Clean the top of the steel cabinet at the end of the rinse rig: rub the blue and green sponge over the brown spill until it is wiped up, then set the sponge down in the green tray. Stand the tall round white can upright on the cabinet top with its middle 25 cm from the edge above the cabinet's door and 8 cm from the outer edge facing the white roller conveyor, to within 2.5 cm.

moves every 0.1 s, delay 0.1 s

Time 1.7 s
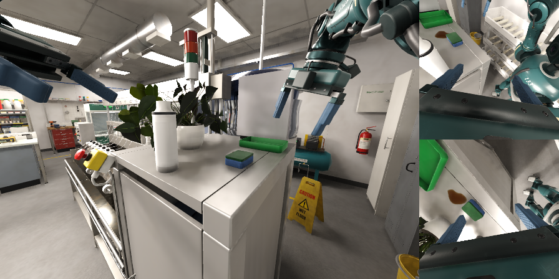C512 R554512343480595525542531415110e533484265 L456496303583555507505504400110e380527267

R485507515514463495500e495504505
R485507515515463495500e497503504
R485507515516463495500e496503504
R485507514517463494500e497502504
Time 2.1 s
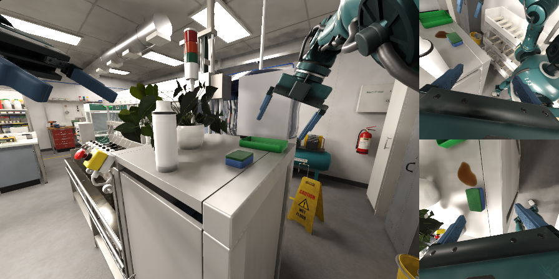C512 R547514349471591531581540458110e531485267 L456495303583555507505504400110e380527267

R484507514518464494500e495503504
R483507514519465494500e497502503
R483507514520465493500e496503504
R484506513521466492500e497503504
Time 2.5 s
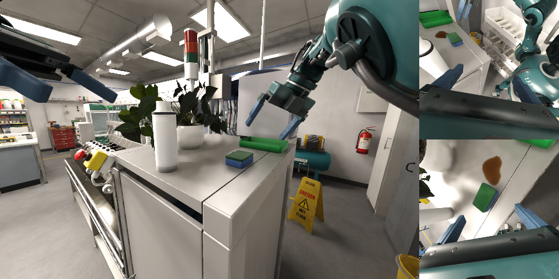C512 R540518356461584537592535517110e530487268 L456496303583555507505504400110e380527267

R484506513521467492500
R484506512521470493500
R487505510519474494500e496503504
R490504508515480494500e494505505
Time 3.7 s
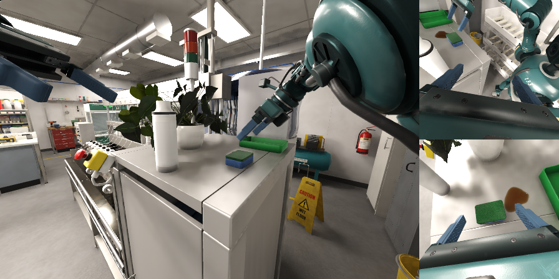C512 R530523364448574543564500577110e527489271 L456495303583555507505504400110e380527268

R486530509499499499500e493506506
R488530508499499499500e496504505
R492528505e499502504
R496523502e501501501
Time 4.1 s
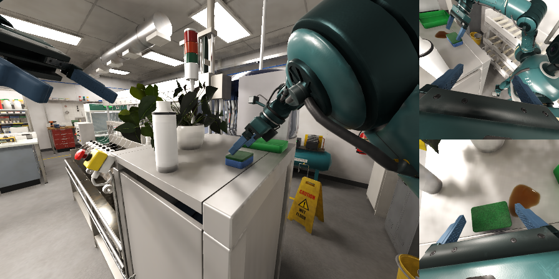C512 R525535367449576541563500578110e525492274 L456496303583555507505504400110e380527267

R498518500
R500510500
R500505500
R500501500
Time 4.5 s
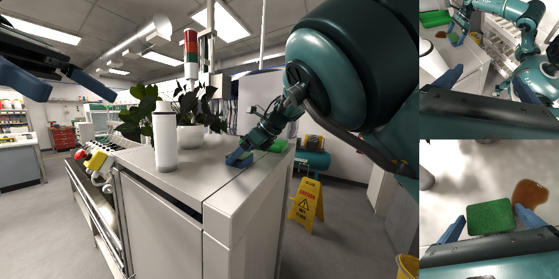C512 R524542367449575541563500578110e525492275 L456495303583555507505504400110e380527267

hold
R500500500500500500467
hold
hold
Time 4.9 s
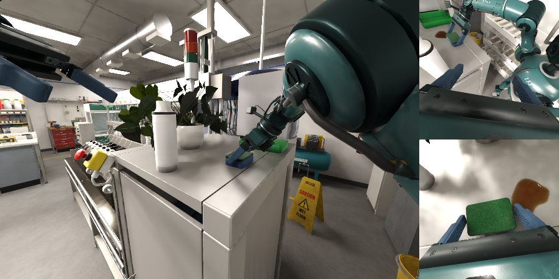C512 R524542367449575541563500578102e525492275 L456495303583555507505504400110e380527267

hold
hold
R500500500
hold
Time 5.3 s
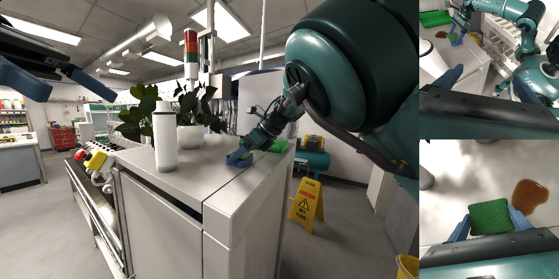C512 R524542367449575541563500578079e525492275 L456495303583555507505504400110e380527268

hold
R503492503
R507484508500501500500
R516485519500503500500
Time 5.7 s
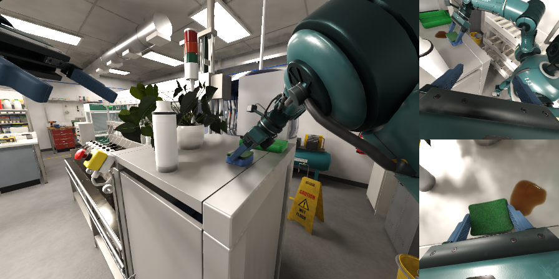C512 R525539368449575541563500578079e526492275 L456496303583555507505504400110e380527267

R525493528500505500500
R528502531500505500500e516514528
R526508529500505500500e512516526
R515514519
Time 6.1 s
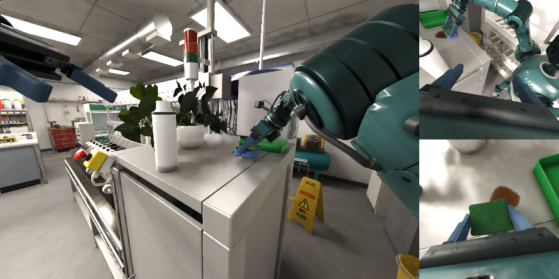C512 R535538379452576544568501574078e532495284 L456496303583556507505504400110e380527267

R507517509501502500500
R502512502
R501505500
hold
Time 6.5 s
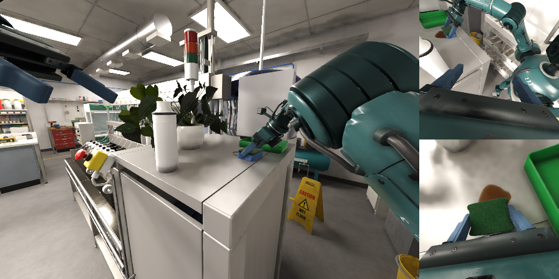C512 R539543383453575546570500572079e534499289 L456496303583555507505504400110e380527268

hold
R501503514500505500500
R499504528500510500500e499517516
R491504536500510500500e497525521
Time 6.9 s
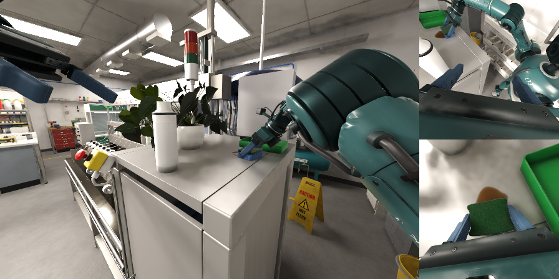C512 R539543387455575548573500568079e535500290 L456496303583555507505504400110e380527268

R481503537500508500500e498527522
R473503530500506500500e497522517
R472503518500505500500
R481502496500501500500
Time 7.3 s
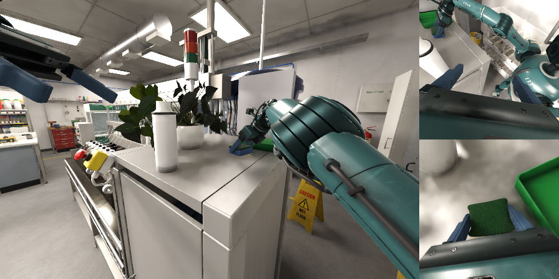C512 R531543400461575552580500560079e534510298 L456496303583555507505504400110e380527267

R494502477500497500500
R508502465500494500500
R518502463499493500500
R525503470499494500500
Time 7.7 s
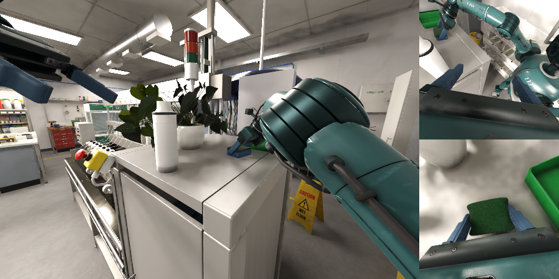C512 R531543390458575551577499563079e528506292 L456496303583555507505504400110e380527268

R527503482499495500500
R517503503499499500500
R505503523499503499500
R491502535499505499500
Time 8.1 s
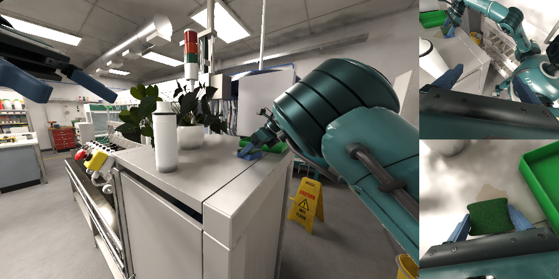C512 R539543387456575550575500566079e531502290 L456496303583555507505504400110e380527268

R481503537499506500500
R474503530500506500500
R472502518500505500500
R480502497500501500500
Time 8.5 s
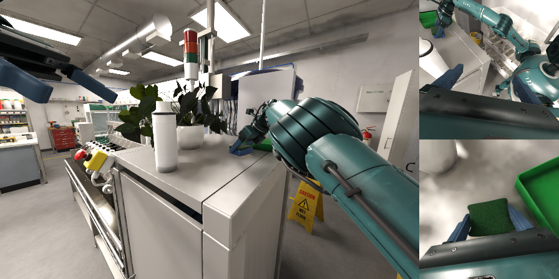C512 R531543400461576552580500560079e534510298 L456496303583555507505504400110e380527267

R494503477500497500500
R508502465500495500500e487477475
R518502463499494500500e496477478
R525502470499493500500e504483486
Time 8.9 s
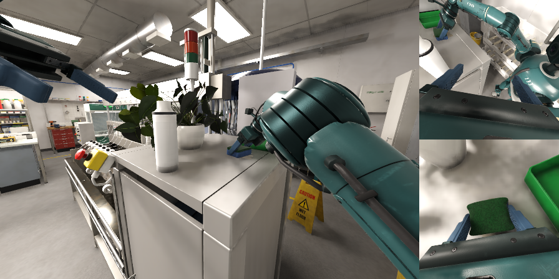C512 R531543390459575552578499563079e528505292 L456496303583555507505504400110e380527268

R528501478499494500500
R522491484
R514479486
R510469486
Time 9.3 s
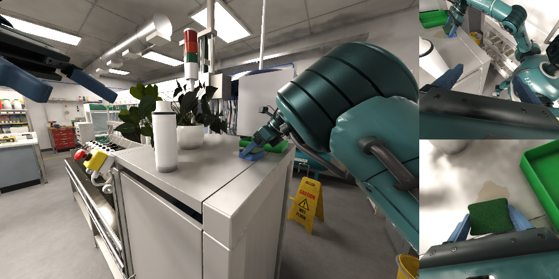C512 R540540381455575548574500568079e530499287 L456496303583555507505504400110e380527267

R508467487
R505478492
hold
hold
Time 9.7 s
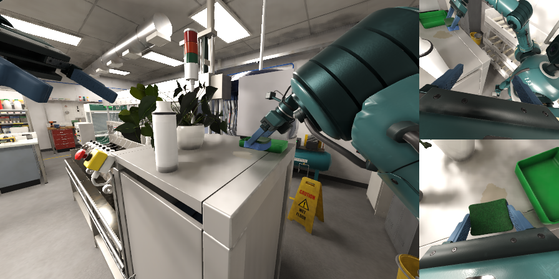C512 R543530377455575548574500568078e532495284 L456496303583555507505504400110e380527268

hold
hold
R505500508500506499500
R511499518500512498500
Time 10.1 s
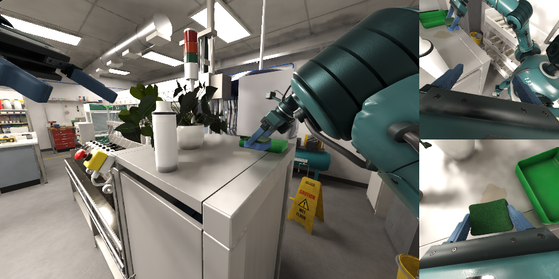C512 R543530377456576549574500567078e532495284 L456496303583555507505504400110e380527268

R515499527500519497500
R519499533501524497500
R520498535503525498500
R521498536505525499500
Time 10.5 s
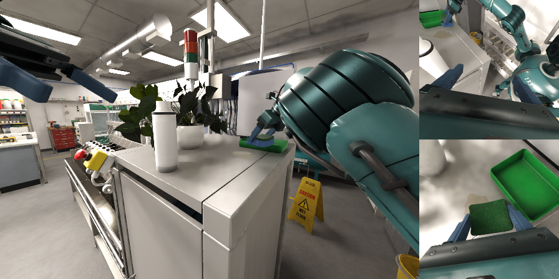C512 R551529389475577559591497542078e532500289 L456496303583555507505504400110e380527267

R521498536507526500500
R521497536508526500500
R521496535510525501500
R522497535512523502500
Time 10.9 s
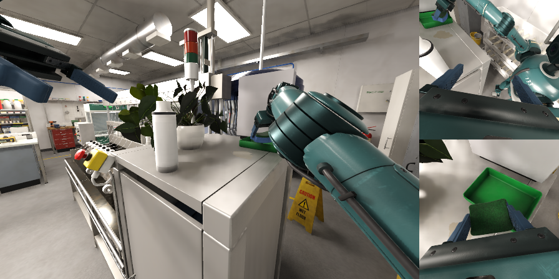C512 R560528405501571571600494505078e533508297 L456496303583555507505504400110e380527267

R521500534512522503500
R519506532511520503500
R512517522505513502500
R505525511499505502500
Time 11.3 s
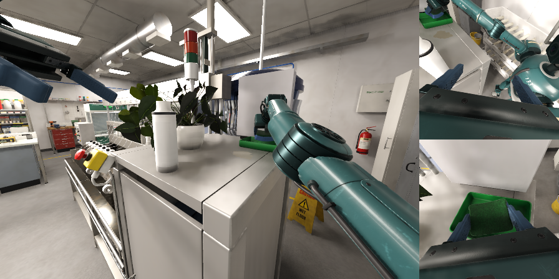C512 R568530418521560577597499474078e539519305 L456496303583555507506504400110e380527267

R502523504496501502500
R500519501496500502500
R500511500
hold
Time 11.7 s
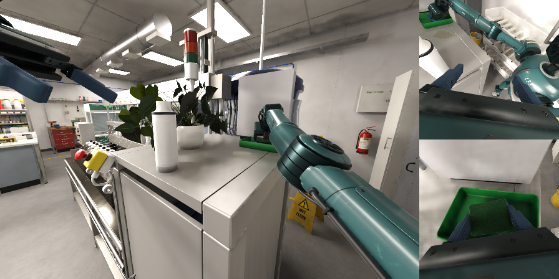C512 R569540420522564573596500471079e543524308 L456496303583555507505504400110e380527267

hold
hold
R500500500500500500531
hold
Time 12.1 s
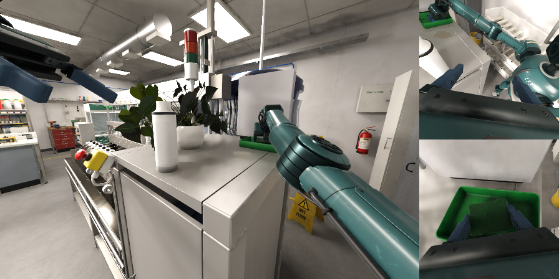C512 R569540420522564573596500472080e543524308 L456496303583555507505504400110e380527267

hold
hold
hold
hold
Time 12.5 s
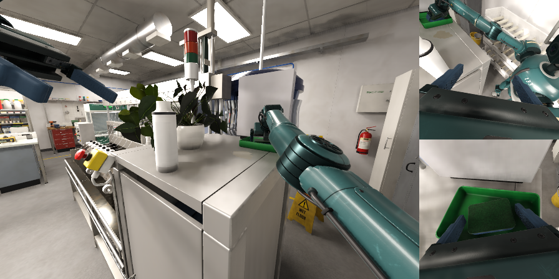C512 R569540420522564573596500472110e543524308 L456496303583555507505504400110e380527267

hold
hold
R499493497 L502499507497495503500
R499484493 L503498515494489507500
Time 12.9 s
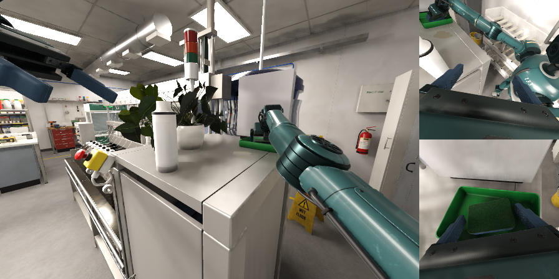C512 R569540420522564573596500472110e543524308 L456496304583556507506504400110e380527267

R499476489 L506496522493483510500
R503472485500501500500 L507495526492478512500
R516469479499502500500 L507495529492475512500
R529471474497502501500 L507496530493473511500
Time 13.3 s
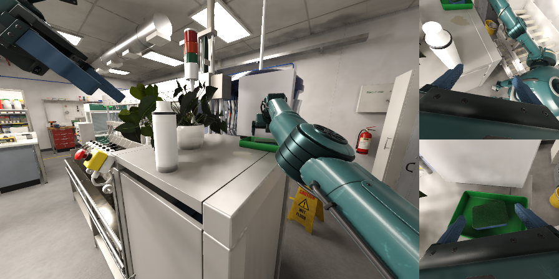C512 R570529414522564573596500471110e541519306 L458494313569569521533495406110e387518270

R540477473495502502500 L507496530495472509500
R546484474494502502500 L507496530497472508500
R549487475494503502500 L506496531499472506500
R546488476494503502500 L506497531501472505500
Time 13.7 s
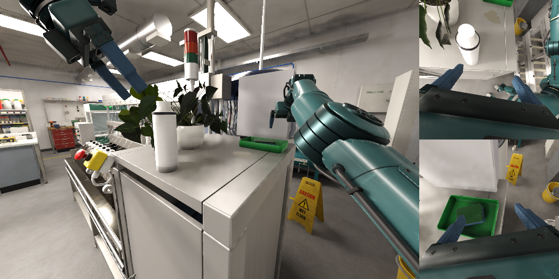C512 R587519403523570568595500468110e546511302 L461492327546580540569496428110e397507271

R538489479495502501500 L506497530503471504500
R529491484497502500500 L506497530504471503500
R515496492 L506497530506472501500e524485499
R504499498 L506498530508473500500
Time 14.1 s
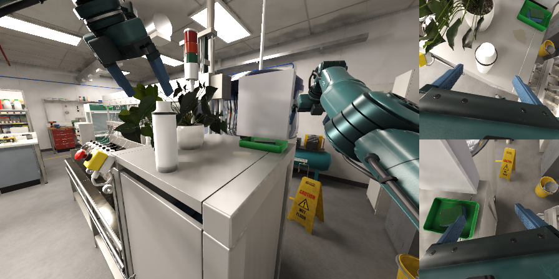C512 R602515394524574563594500465110e557508300 L464491340521579557593502464110e408499272

L505497528510474499500
L505497526511476498500
L505498521510481498500
L504500516508486498500
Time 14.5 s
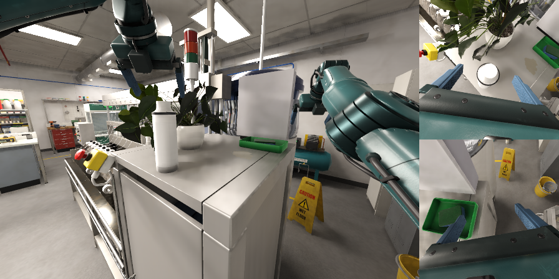C512 R603515394524574563594500465110e558507300 L466490351498570572600502501110e418494272

L502500509505493498500
hold
L499500500500500500500
hold
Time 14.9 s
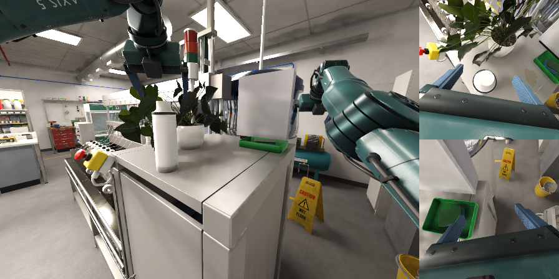C512 R602515394524574563594500465110e558507300 L467490354492566575599500511110e422494273

L501502500
L501511501
L499522502
L499531503
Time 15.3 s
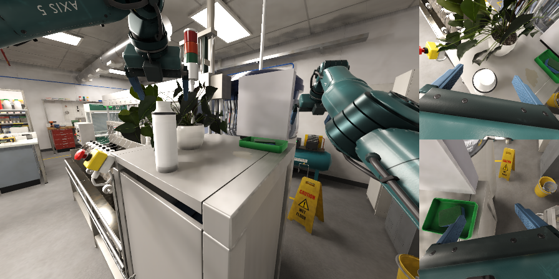C512 R602515394524574563594500465110e558507300 L467493355492566575599500511110e421494273

L499534503
L500529503
L500523503500500500491
L500517502
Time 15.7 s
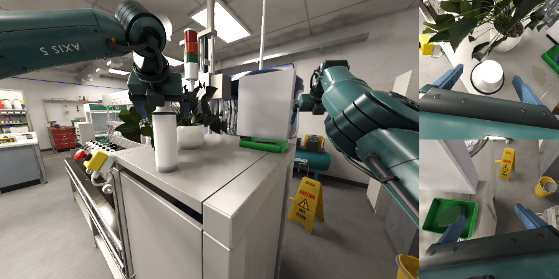C512 R602515394524574563594500465110e558507300 L467506356492566575599500511110e415498275

L500512501
L500506501
L500502500
hold
